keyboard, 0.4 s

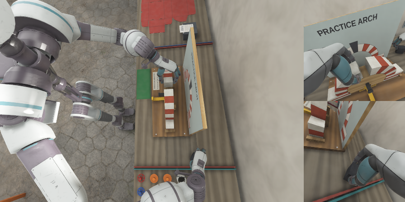R 162 949 -82, 1 100 0, 54 0 84, 49, tips 22 21 153, 30 90 155, 6 90 155. L 15 767 368, 2 94 -33, -100 1 -2, 49, tips 22 -20 153, 30 -89 155, 5 -89 155. Base. Camera 1024, -11 95 30, 99 11 0

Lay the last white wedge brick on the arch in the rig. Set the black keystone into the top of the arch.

R> a33 r53 w27 k1 e2 l1 x15 L> r1 z3 thumb 0 9 0 index 0 -6 1 middle 0 -5 1
